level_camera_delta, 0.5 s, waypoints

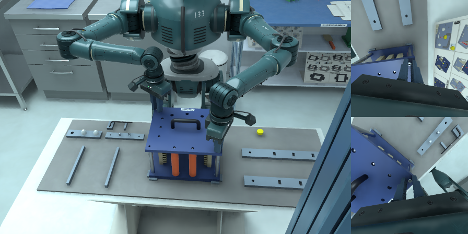R -95 725 861, 0 100 0, -74 0 67, 17. L 110 726 656, 0 100 -1, -46 -1 -89, 9. Base. Camera 901, -3 67 74, 100 4 0

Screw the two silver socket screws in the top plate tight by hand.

R500500500500360500500 L500499500501640500491 B499500500
